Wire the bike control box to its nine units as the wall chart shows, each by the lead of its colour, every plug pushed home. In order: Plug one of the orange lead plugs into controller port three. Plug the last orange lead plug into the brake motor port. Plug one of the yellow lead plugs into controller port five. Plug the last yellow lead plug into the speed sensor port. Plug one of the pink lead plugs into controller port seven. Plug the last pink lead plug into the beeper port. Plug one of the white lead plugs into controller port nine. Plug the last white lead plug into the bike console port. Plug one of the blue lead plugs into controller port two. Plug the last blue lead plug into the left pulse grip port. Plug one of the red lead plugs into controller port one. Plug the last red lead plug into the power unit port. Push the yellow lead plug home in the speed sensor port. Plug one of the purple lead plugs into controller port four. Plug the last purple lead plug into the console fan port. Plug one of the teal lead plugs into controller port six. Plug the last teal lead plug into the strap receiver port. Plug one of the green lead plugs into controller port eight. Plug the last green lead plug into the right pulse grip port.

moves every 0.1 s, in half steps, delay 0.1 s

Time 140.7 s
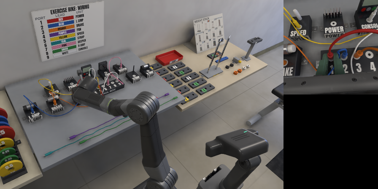C543 R440735492461576552580501559012e526661402

hold
hold
R503512499
R503516499
R501520498
R500524500
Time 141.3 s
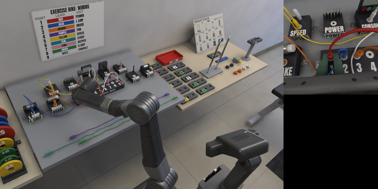C543 R440736492460575553580501560012e526661402

R500524500
R503518499497500497500
R503508499
R503498499
R503496499
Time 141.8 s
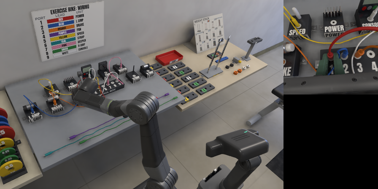C543 R440737492461575553580500560012e526661402

hold
hold
R503496499500500500510
R503496499500500500509
hold
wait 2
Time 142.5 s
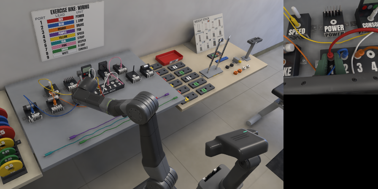C543 R440736492461576552580500559021e526661402

hold
R503494497
R508486490
R515472478500498496500
R527454466498492488500
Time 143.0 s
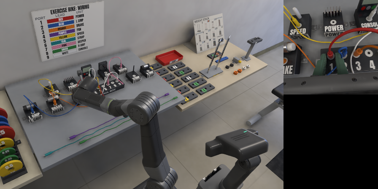C543 R441734490462577552580499560021e528660401

R536436454498484480500
R542426444495478470500
R549426442492474460500
R557432450492470456500
R571452469492470456500
